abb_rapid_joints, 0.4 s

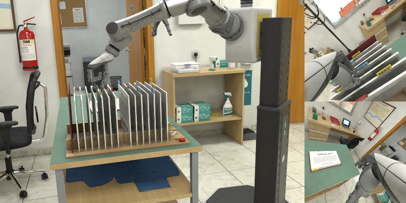R joints 101 32 -61 96 -111 99 -99, 556 76 1284, 0 0 -100, 100 0 0, 104, tips 9 -10 133, 25 112 135, 7 113 135, -11 113 131. L joints 100 120 -127 82 -94 37 -144, 404 789 1090, 0 0 -100, -66 -76 0, 0, tips 17 -39 134, 17 -62 136, 7 -47 80, -11 -43 71. Torso joints 830. Base. Camera -583 1764 1333, 57 -79 -23, -81 -58 -3
T_ROB_R: MoveAbsJ [101.3,31.9,-61.2,96.1,-110.9,99.0,-98.5], vmax, fine, tool0;
T_ROB_R: g_MoveTo 103.7;
T_ROB_R: Set_thumb [8.8,-9.9,133.1];
T_ROB_R: Set_index [24.9,112.2,134.9];
T_ROB_R: Set_middle [6.5,112.7,135.3];
T_ROB_R: Set_ring [-11.4,113.1,131.3];
T_ROB_L: MoveAbsJ [99.6,120.1,-126.8,82.5,-93.7,36.6,-144.0], vmax, fine, tool0;
T_ROB_L: g_MoveTo 0.0;
T_ROB_L: Set_thumb [16.6,-38.9,134.0];
T_ROB_L: Set_index [17.1,-62.3,135.5];
T_ROB_L: Set_middle [6.9,-47.2,80.0];
T_ROB_L: Set_ring [-10.6,-43.5,71.3];
Set_torso [830.2];
Set_base [0.0,0.0,0.0];

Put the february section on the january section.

T_ROB_L: MoveAbsJ [90.4,117.0,-124.6,82.2,-91.8,30.3,-141.3], vmax, fine, tool0;
T_ROB_L: Set_thumb [16.6,-39.9,134.0];
T_ROB_L: Set_index [17.1,-60.3,135.5];
T_ROB_L: Set_middle [7.1,-47.2,80.2];
T_ROB_L: Set_ring [-10.3,-43.3,71.6];
